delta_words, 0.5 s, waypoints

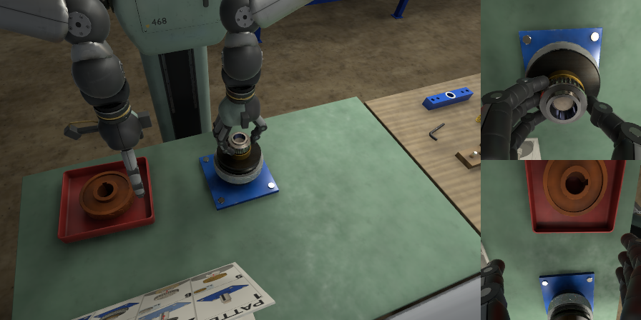R -215 537 398, -1 100 0, -33 0 94, 126, tips 0 -80 143, 23 78 144, 0 78 144, -23 78 145. L 15 562 486, 0 100 1, 97 0 23, 51, tips 0 38 145, 23 -23 148, 0 -31 146, -23 -22 147. Base. Camera 716, 3 80 61, 100 -4 0

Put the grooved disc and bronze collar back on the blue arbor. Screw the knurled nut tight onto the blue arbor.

R right 1 tipaway 0t500500500i500499500m500500500r500500500 L right 1 down 1 away 2 cw 65 close 18t500467489i500516493m500519496r500512494 B500500500
